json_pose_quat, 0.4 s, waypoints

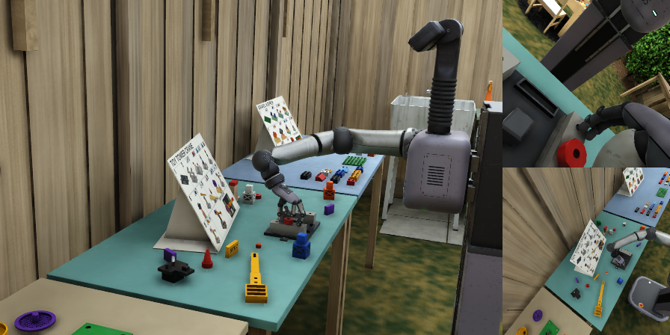R 456 17 55, 0 0 -100, -98 21 0, 47, tips 9 10 104, 20 69 105, 5 69 105, -8 34 55. Base. Camera 70 1679 651, 29 -93 -25, -95 -31 4
{"arm": {"position": [0.456, 0.017, 0.055], "rotation": [0.001, 0.627, -0.779, -0.002], "gripper": 0.047, "thumb": [0.009, 0.010, 0.104], "index": [0.020, 0.069, 0.105], "middle": [0.005, 0.069, 0.105], "ring": [-0.008, 0.034, 0.055]}, "base": [0.000, 0.000, 0.000]}

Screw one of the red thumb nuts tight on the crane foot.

{"arm": {"position": [0.457, 0.015, 0.056], "rotation": [0.002, 0.633, -0.774, 0.000], "gripper": 0.045, "thumb": [0.012, 0.011, 0.104], "index": [0.020, 0.067, 0.105], "middle": [0.005, 0.066, 0.105]}}
